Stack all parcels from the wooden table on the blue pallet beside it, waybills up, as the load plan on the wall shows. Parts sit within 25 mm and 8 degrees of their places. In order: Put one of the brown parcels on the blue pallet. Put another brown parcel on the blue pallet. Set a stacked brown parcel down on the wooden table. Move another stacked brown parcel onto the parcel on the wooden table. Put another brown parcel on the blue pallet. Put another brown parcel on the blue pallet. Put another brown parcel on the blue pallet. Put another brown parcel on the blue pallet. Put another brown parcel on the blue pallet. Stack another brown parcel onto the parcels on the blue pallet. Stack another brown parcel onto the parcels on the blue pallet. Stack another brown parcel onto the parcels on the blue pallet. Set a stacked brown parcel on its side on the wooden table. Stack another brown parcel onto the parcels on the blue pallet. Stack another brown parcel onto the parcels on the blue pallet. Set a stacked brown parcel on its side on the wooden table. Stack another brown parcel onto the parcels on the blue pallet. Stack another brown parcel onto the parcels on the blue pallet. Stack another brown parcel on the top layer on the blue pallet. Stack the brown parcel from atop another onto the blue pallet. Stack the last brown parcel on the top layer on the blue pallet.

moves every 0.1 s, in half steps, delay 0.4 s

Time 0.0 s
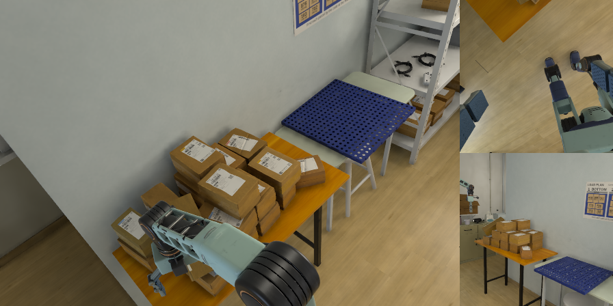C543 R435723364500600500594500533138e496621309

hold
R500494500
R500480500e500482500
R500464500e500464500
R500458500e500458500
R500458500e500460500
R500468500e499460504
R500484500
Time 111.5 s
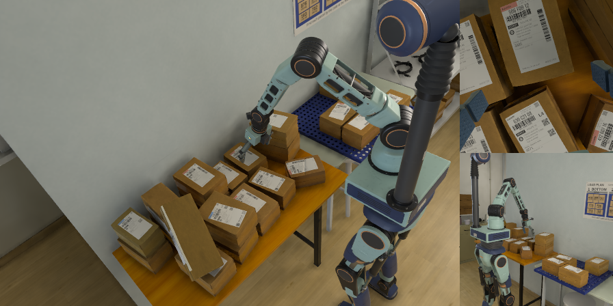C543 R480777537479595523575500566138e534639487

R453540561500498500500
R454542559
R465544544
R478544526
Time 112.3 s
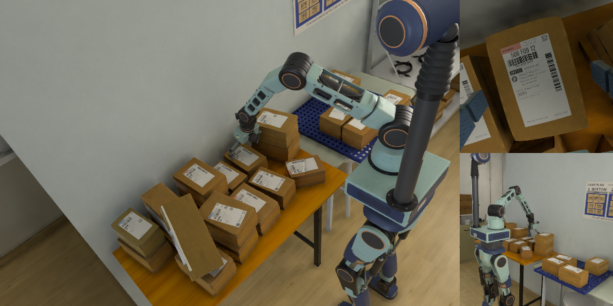C543 R466791555480595523575500566138e524661501

R498516499
R500506500
hold
R501500498500500500481
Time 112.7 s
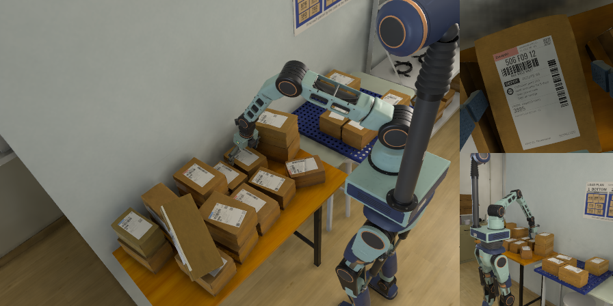C543 R465799556480595523575500566138e522666502

hold
hold
hold
hold
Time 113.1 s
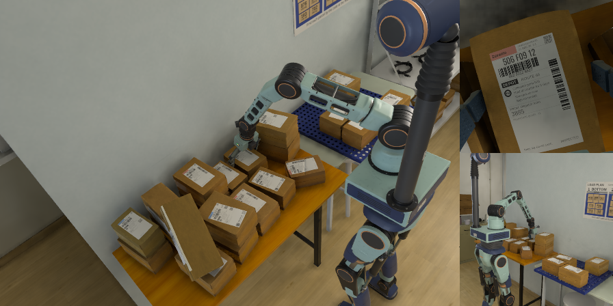C543 R465801556479595523575500566138e522668503

hold
hold
R502502501500500500494
hold
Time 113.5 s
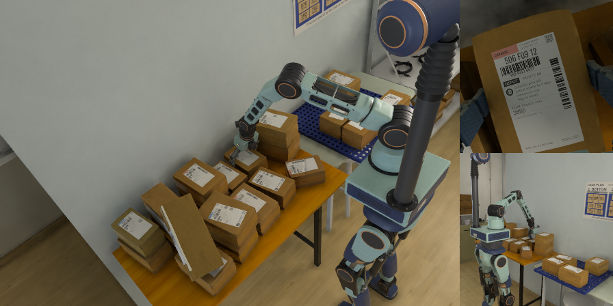C543 R464801556479595523575500566123e522667503

hold
hold
hold
hold
R498484499
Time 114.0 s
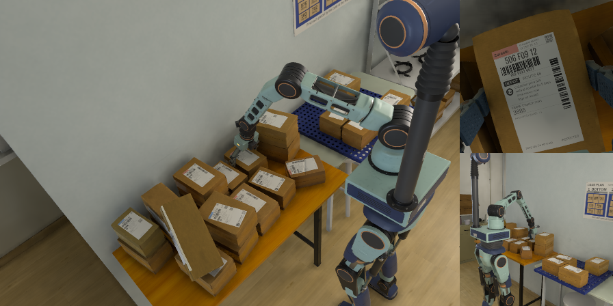C543 R465801556479595523575500566122e522667503

R498462499
R496428502
R499404502
R500392500e525436473
R500390500
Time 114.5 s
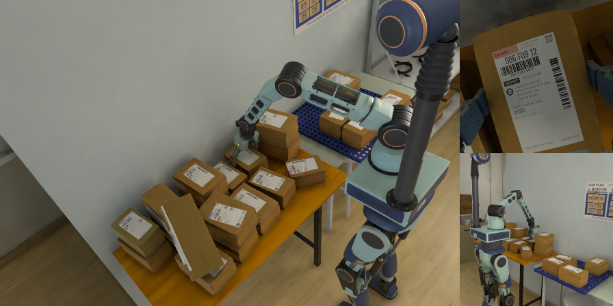C543 R465800556479595523575500566122e522666503

R500386500
R500384500
R500386500
R502390504
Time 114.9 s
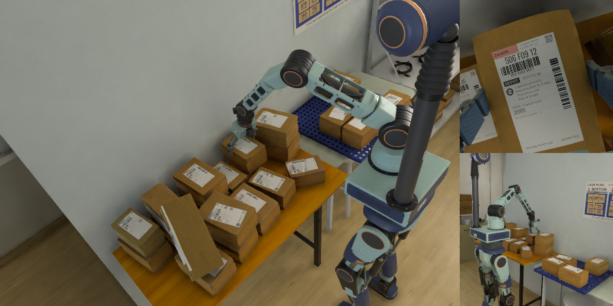C543 R464779556479595523575500567122e527654498

R525402517500506500500
R552424530500512500500
R576458544500518500500
R592484553500522500500
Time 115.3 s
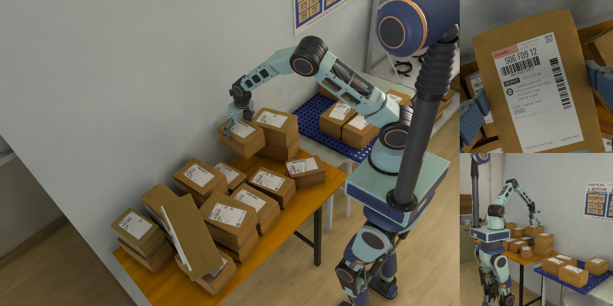C543 R465755556479595523575500567122e534641493

R593498554500524500500
R595498555501526498500
R598498555499526497500
R597496556498524499500
